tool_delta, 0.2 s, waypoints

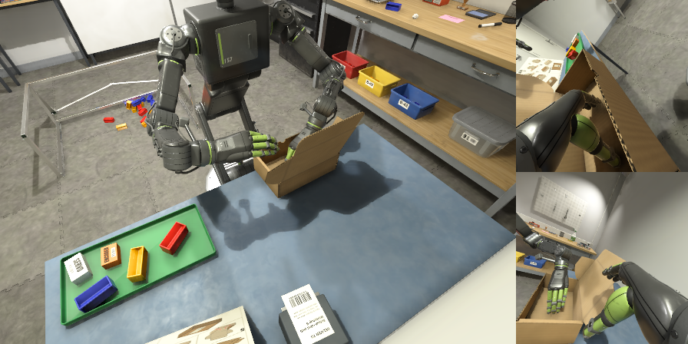R -29 524 549, 51 78 37, 81 -57 9, 96, tips 15 -12 123, 21 106 124, 4 106 125, -12 107 121, -27 103 103. L 130 747 720, 10 97 -21, 87 2 50, 96, tips 13 13 122, 19 -105 124, 2 -107 125, -13 -107 121, -28 -104 103. Base. Camera 760, -3 74 67, 100 4 0

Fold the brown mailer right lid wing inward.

R475528479478513528500t500500500i500499501m500500500r500500500l500502500 L505503512497502501493t502497501i502501500m503502501r500499500l500499500 B500500500
